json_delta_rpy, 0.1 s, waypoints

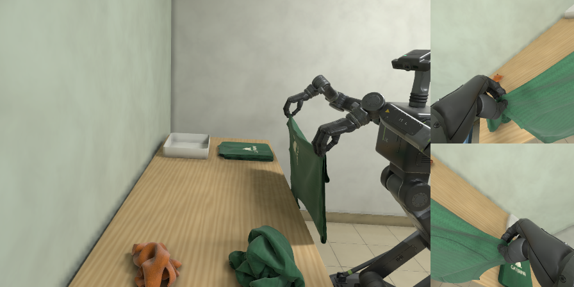R 455 -301 343, 18 0 -98, 98 0 18, 0, tips 15 46 121, 16 60 125, 4 59 126, -13 53 121, -27 54 109. L 452 306 342, 17 0 -98, -98 0 -17, 0, tips 18 -47 121, 24 -61 125, 3 -59 125, -13 -55 122, -27 -56 110. Base. Camera 788 1379 678, 3 -96 -29, -100 -5 5

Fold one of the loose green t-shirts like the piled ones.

{"right": {"position": {"x": 1.1, "y": -0.6, "z": -0.2}, "rotation": {"roll": 0.0, "pitch": 0.2, "yaw": 0.0}, "thumb": {"thumb_x": 4.7, "thumb_y": 28.0, "thumb_z": -16.2}, "index": {"index_x": 3.3, "index_y": -21.8, "index_z": -9.0}, "middle": {"middle_x": 0.1, "middle_y": -11.3, "middle_z": -5.5}, "ring": {"ring_x": 0.0, "ring_y": 1.4, "ring_z": 0.0}, "little": {"little_x": -0.8, "little_y": 0.9, "little_z": 0.0}}, "left": {"position": {"x": 1.1, "y": -0.1, "z": -0.1}, "rotation": {"roll": 0.0, "pitch": 0.2, "yaw": 0.0}, "thumb": {"thumb_x": 2.0, "thumb_y": -25.9, "thumb_z": -15.4}, "index": {"index_x": -3.4, "index_y": 20.8, "index_z": -8.9}, "middle": {"middle_x": 0.7, "middle_y": 9.7, "middle_z": -4.4}, "ring": {"ring_x": 0.1, "ring_y": 0.1, "ring_z": -0.2}, "little": {"little_x": -0.4, "little_y": -0.5, "little_z": 0.0}}, "base": {"forward": 75.0, "left": 0.8, "turn_left": 0.0}}
